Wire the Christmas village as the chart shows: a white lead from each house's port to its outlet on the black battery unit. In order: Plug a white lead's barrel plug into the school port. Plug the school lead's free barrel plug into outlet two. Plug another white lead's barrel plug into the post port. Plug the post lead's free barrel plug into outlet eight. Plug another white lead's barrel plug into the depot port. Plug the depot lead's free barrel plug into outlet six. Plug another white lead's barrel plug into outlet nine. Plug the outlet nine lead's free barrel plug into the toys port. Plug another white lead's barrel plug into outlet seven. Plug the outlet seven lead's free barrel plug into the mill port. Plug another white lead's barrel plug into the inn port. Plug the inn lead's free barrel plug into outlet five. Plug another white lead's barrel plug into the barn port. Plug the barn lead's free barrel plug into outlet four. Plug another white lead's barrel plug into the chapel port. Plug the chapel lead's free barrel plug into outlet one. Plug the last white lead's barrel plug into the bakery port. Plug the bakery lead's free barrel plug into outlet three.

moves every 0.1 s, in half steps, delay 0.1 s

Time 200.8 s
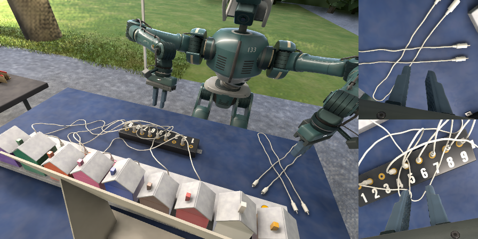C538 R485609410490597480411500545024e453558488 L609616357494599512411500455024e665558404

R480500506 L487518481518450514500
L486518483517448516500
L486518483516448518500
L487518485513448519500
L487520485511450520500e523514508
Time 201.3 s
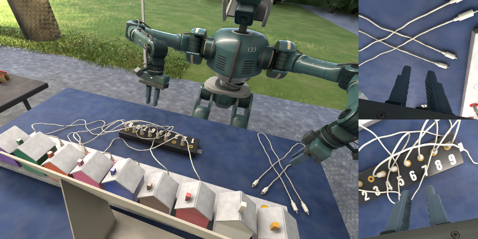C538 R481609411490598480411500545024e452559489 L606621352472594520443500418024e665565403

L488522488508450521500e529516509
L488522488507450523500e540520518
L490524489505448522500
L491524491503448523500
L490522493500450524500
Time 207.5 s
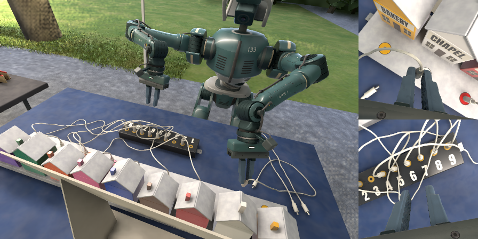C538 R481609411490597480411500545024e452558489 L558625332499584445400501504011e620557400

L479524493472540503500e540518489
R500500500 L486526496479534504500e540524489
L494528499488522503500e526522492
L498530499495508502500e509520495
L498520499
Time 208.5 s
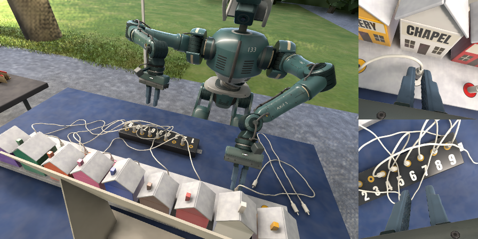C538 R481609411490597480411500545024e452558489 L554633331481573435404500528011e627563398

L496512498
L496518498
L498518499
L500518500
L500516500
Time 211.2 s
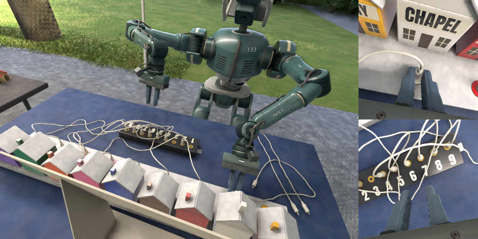C538 R481609411490597480411500545024e452558489 L553641331480573435404500529011e625568397

L500500500500500500513
hold
hold
hold
L503492508498500499500
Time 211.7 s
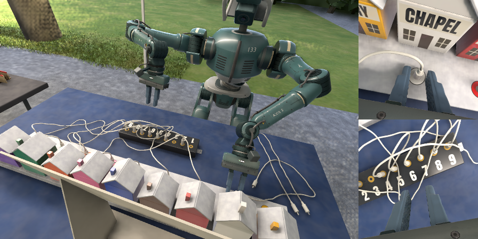C538 R481609411490597480411500545024e452558489 L553640331480573435404500529024e625568397

L507472523
L511452533500502500500
L510440537505510498500
L510444533511522496500e541454507
L506456520517538492500
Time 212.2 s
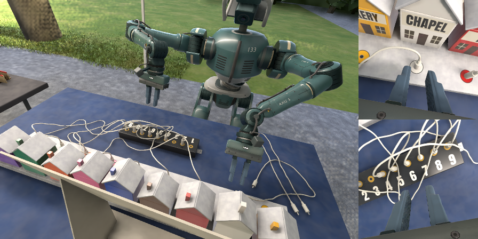C538 R481609411490597480411500545024e452559489 L556628339476575439407500537024e634559398

L508470512520548489500
L509476510521550487500
L512480512519550487500
L515484515515552485500
L517488516514552482500
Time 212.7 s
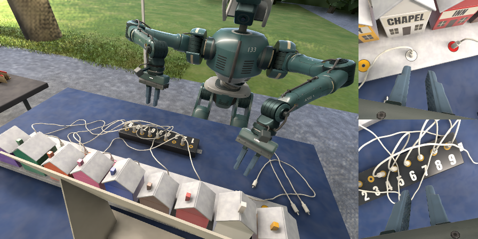C538 R481609411490597480411500545024e452559489 L559622342464588467433500574024e642559398

L520490515513552480500
L521492516511550481500e488506497
L523494517509550480500e483498499
L523494517508550477500
L523496517506552476500
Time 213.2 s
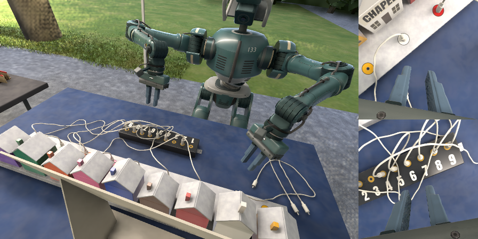C538 R481609411490597480411500545024e452559489 L565619347473596492475500597024e639561398

L524500515503550477500
L524500515502550477500
L522498514498550475500
L522498514495550476500e483484503
L525500513495550478500
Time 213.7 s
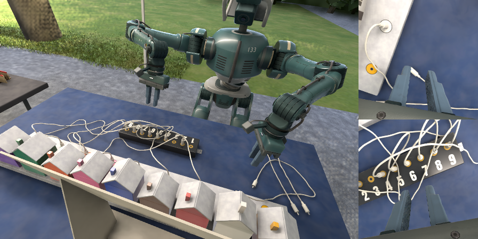C538 R481609411490597480411500545024e452559489 L571619351493600501522501598024e633560398

L526500516493550477500
L526500516490550478500
L524500515489550480500
L524502515488550482500
L524502515486550483500e525478507
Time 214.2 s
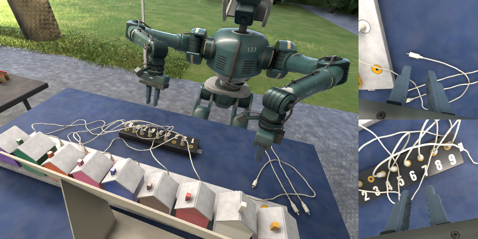C538 R481609411490597480411500545024e452559489 L578619355511599491565500576024e636556399

L524504515483550484500e529474509
L524504515482548486500
L525506513482548487500
L525510513481550489500
L521514512480550491500
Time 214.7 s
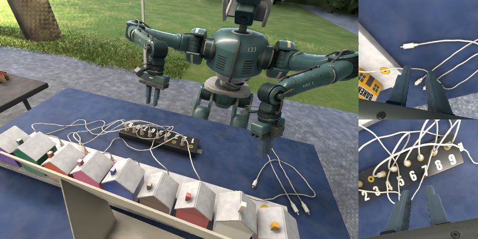C538 R481609411490597480411500545024e452559489 L585621359513594467593500538024e647552401

L520518509479550493500
L518520508478548495500
L515524505477550497500e549502513
L510526502478550499500
L504528500479550502500
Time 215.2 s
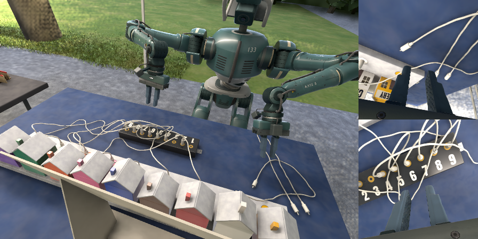C538 R481609411490597480411500545024e452559489 L589626360496584446600499492024e660553404

L503530497478550505500
L500528496477550507500
L497528497479548508500e560550518
L498524495483544508500e555552520
L499524493488534508500
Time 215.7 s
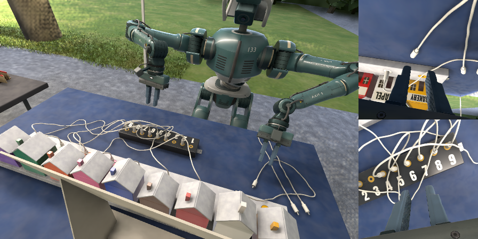C538 R481609411490597480411500545024e452559489 L589634359464572440586500449024e675564408

L497524492491520505500
L496522494497508503500
L497514497
hold
L500500500500500500500
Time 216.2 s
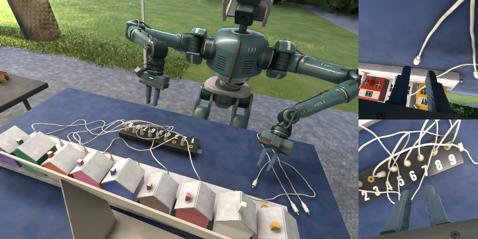C538 R481609411490597480411500545024e452559489 L588638358457568441580500441024e677568409

hold
L497500497
L489504486
L481508474500502500500
L474512464
L472518464500502500500
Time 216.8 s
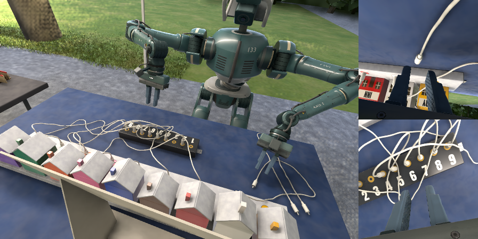C538 R481609411490597480411500545024e452559489 L584640353456568441580500440024e672568406

L477522472500502500500
L485524480
L493524490
L499522497
L500518500
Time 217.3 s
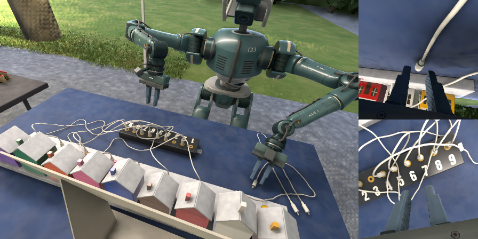C538 R481609411490597480411500545024e452559489 L580646349456568442579500439024e667572403

L501514498
L500510500
L500506500
hold
L500504500
hold
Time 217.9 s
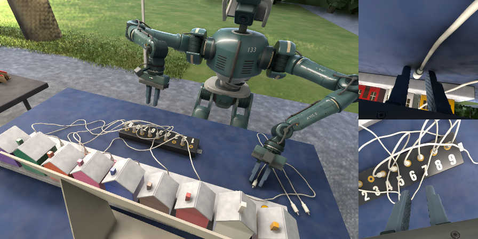C538 R481609411490597480411500545024e452559489 L580648349456568442579500439024e667574403

hold
L502502501500502500476
L504502502
hold
L504498502
L504488502501498498500
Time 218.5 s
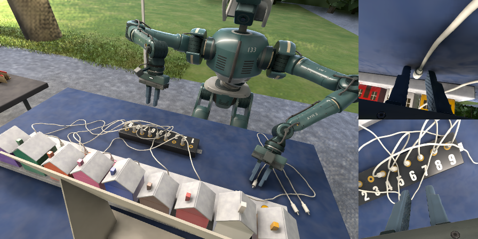C538 R481609411490597480411500545024e452559489 L581648349455568442579500439024e668574403

L500474500501496498500
L498462499506486496500
L498456499512474492500
L498448499517464490500
L498440499523456488500
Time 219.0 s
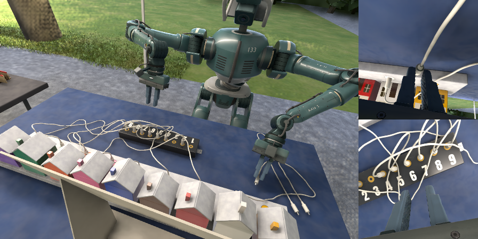C538 R481609411490597480411500545024e452559489 L581638349469575441589500454011e663564402

L500434500526452490500
L500434500526452492500
L497434501526452496500
L491438505527452499500e446466498
L482442512529450500500e439468499
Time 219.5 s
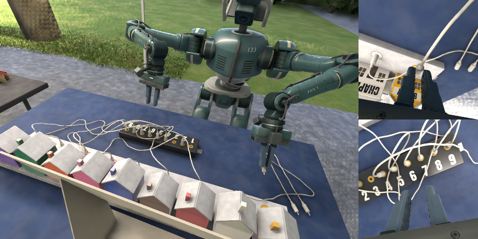C538 R481609411490597480411499545024e452559489 L581621349498589455600500497011e649553401

L473446516528452501500
L463458525526452505500
L454472530525452507500
L448484534525452509500
L446494533523452512500
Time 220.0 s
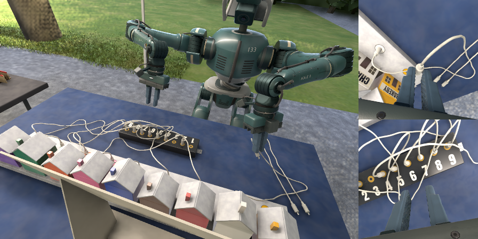C538 R481609411490597480411500545024e452558489 L570611356509598481591500542011e632550401

L446498533522454514500e453510501
L446500533523454517500e460510502
L445500535520452520500e472512499
L446500533517452521500e486512498
L445502535516452523500e493510497
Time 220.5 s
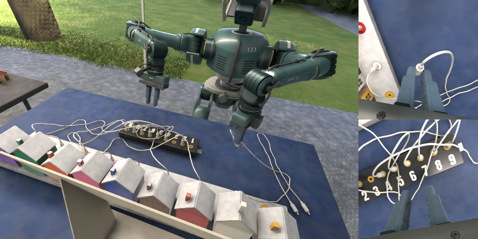C538 R481609411490597480411500545024e452559489 L555610365497600502563500577011e623553401

L445502535516452523500e501508498
L446500533514452524500e510504498
L446498533510452526500e517502497
L445500535508452527500e523500497
L446500533506454527500e521498498
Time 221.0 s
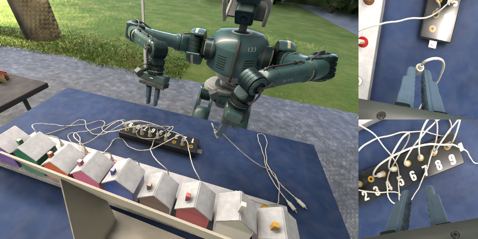C538 R481609411490598480411500545024e452559489 L540611375472596506523500597011e625554400

L446502533503452528500e517490501
L448508534500452529500e512484503
L451520531499452528500e504480506
L456530526497452527500
L468538519494456524500
